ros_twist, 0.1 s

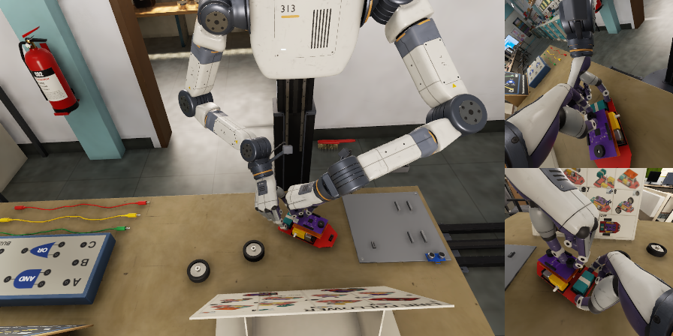R 381 -60 25, 16 51 -84, 96 -27 2, 34, tips 20 14 124, 17 82 125, 6 44 73, -10 40 65, -22 40 58. L 402 -23 73, -1 2 -100, 34 94 1, 5, tips 16 -33 124, 16 -61 125, 7 -45 63, -10 -43 55, -22 -42 50. Base. Camera 932 -108 771, -72 -5 -70, -1 100 -7

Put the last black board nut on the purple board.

right_twist: {linear: {x: 0.000, y: 0.000, z: 0.000}, angular: {x: 0.00, y: 0.00, z: 0.00}}
right_gripper: {position: 0.032}
right_thumb: {thumb_x: 0.000, thumb_y: 0.000, thumb_z: 0.000}
right_index: {index_x: 0.000, index_y: 0.000, index_z: 0.000}
right_middle: {middle_x: 0.000, middle_y: 0.000, middle_z: 0.000}
right_ring: {ring_x: 0.000, ring_y: 0.000, ring_z: 0.000}
right_little: {little_x: 0.000, little_y: 0.000, little_z: 0.000}
left_twist: {linear: {x: 0.000, y: 0.002, z: -0.010}, angular: {x: 0.00, y: 0.00, z: 0.00}}
left_gripper: {position: 0.000}
left_thumb: {thumb_x: 0.000, thumb_y: 0.000, thumb_z: 0.000}
left_index: {index_x: 0.000, index_y: 0.000, index_z: 0.000}
left_middle: {middle_x: 0.000, middle_y: 0.000, middle_z: 0.000}
left_ring: {ring_x: 0.000, ring_y: 0.000, ring_z: 0.000}
left_little: {little_x: 0.000, little_y: 0.000, little_z: 0.000}
cmd_vel: {linear: {x: 0.000, y: 0.000}, angular: {z: 0.00}}
